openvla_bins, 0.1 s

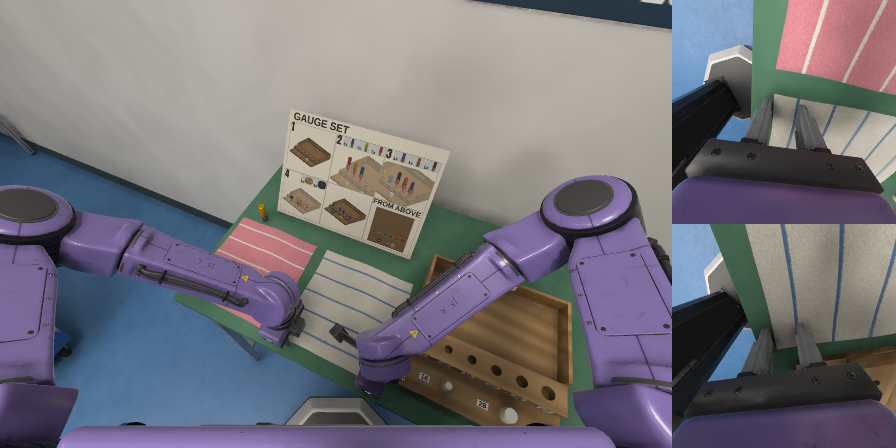R 75 322 627, 0 59 81, 43 -73 53, 34. L -110 251 679, 0 59 81, 43 -73 53, 35. Base. Head 0 54. Camera 710, 0 -59 -81

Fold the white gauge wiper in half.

128 128 128 128 128 128 92 128 128 128 128 128 128 94 128 128 128 128 128
